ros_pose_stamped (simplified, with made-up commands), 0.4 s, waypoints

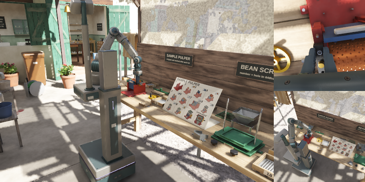R -34 -377 138, 0 0 -100, 100 -5 0, 14. Base. Camera -1582 694 652, 78 -54 -31, -57 -83 0
pose: {position: {x: -0.0339, y: -0.3768, z: 0.1381}, orientation: {x: 0.724, y: 0.690, z: -0.001, w: 0.002}}
gripper: {position: 0.0144}
base: {forward: 0.0000, left: 0.0000, turn_left: 0.000}

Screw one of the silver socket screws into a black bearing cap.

pose: {position: {x: -0.0334, y: -0.3771, z: 0.1479}, orientation: {x: 0.722, y: 0.692, z: 0.000, w: 0.002}}
gripper: {position: 0.0135}
base: {forward: 0.0001, left: 0.0000, turn_left: 0.000}
